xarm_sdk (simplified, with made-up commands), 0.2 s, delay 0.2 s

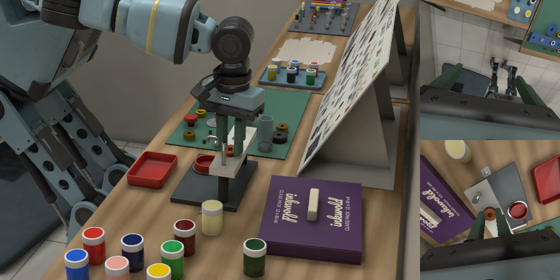R 580 -507 104, 0 0 -100, -97 25 0, 23. L 352 238 356, 0 0 -100, 0 -100 0, 110. Camera 849 -1649 703, -23 86 -45, 96 26 1
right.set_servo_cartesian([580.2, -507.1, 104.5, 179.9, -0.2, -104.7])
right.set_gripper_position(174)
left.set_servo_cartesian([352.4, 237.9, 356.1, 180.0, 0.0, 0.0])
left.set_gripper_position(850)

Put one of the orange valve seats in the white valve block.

right.set_servo_cartesian([577.9, -508.1, 101.4, 179.8, 0.0, -104.7])
right.set_gripper_position(104)
left.set_servo_cartesian([352.8, 238.4, 355.9, 180.0, 0.0, 0.2])
